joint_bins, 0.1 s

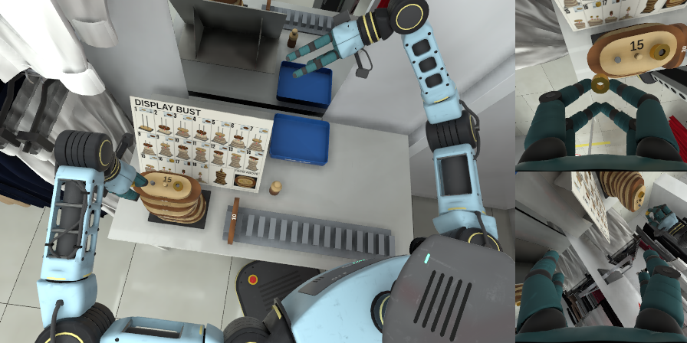R joints 85 33 -47 75 101 -84 -73, 585 -84 475, 23 74 -64, -52 65 56, 112, tips 19 -66 131, 19 66 131, -19 66 131, -19 -66 131. L joints 96 69 -80 93 93 -105 75, 474 388 314, 0 0 -100, -63 -77 0, 18, tips 18 16 130, 19 -18 131, -19 -6 127, -19 6 127. Torso joints 730. Base. Camera 203 226 1006, 28 -20 -94, -35 -93 9

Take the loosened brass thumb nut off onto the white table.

128 128 128 128 128 128 128 255 128 128 128 128 128 128 128 128 128 128 128 128 126 130 129 124 127 129 94 7 128 128 128 128 128 128 128 128 128 128 128 128 128 128 128 128
